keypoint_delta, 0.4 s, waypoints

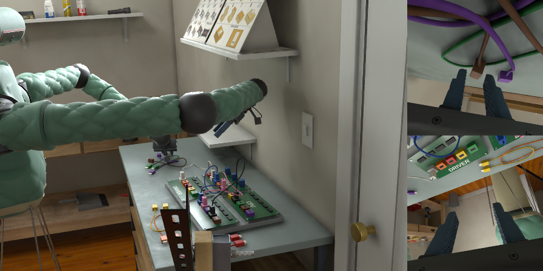R 27 470 1665, -70 71 -2, 3 0 -100, 51. L -214 714 2195, 5 64 77, -100 0 7, 26. Base. Camera 745, -1 28 96, 100 5 0

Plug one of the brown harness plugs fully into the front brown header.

R500500500 L499507500501500500501500499 B500500500
